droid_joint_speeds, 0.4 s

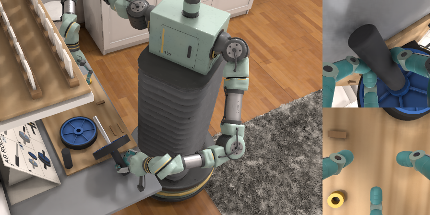R joints 70 102 -87 137 -112 60 -106, 319 -397 874, 29 30 -91, 57 -82 -9, 61, tips 0 -41 147, 32 19 147, -33 19 146. L joints 44 24 -52 85 -113 76 -3, 519 -29 787, -4 -77 -63, 96 -21 19, 21, tips 0 28 147, 6 -12 141, -4 -13 141. Torso joints 333. Base. Camera 1140 375 2026, -59 -26 -76, -48 87 8

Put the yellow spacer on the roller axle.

[-0.22, 0.54, -0.41, 0.12, -0.06, -0.48, -0.33, 0.64, 0.000, 0.009, -0.001, -0.001, -0.002, -0.001, 0.005, -0.004, -0.001, 0.00, 0.00, 0.00, -0.01, 0.00, 0.00, 0.00, 0.96, 0.000, 0.000, 0.000, 0.000, 0.000, 0.000, 0.000, 0.000, 0.000, -0.001, 0.000, 0.000, 0.000]
